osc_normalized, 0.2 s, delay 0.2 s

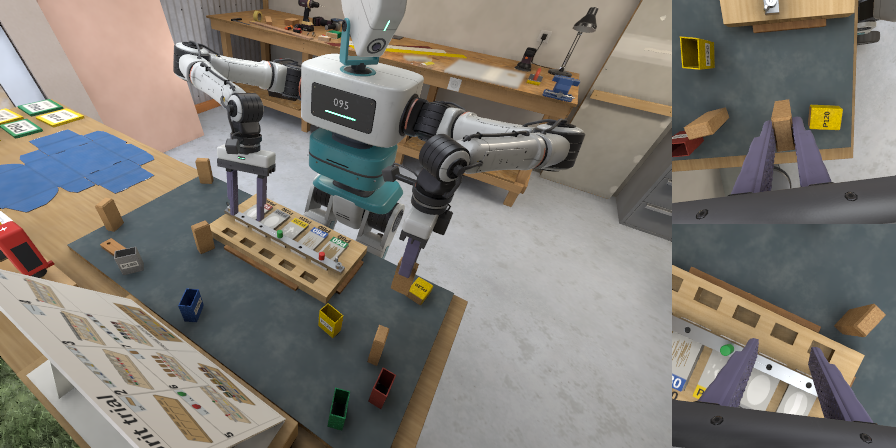R 472 -67 975, 21 8 -98, 28 -96 -2, 61. L 433 355 1012, 0 1 -100, -100 -6 0, 21. Base. Camera 923 428 1512, -67 -35 -65, -52 85 8

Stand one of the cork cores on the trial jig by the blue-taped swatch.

[0.151, -0.302, 0.018, -0.018, 0.027, -0.368, 0.01, 0.070, -0.343, 0.014, 0.002, -0.008, -0.006, 1.00, 0.000, 0.000, 0.000]
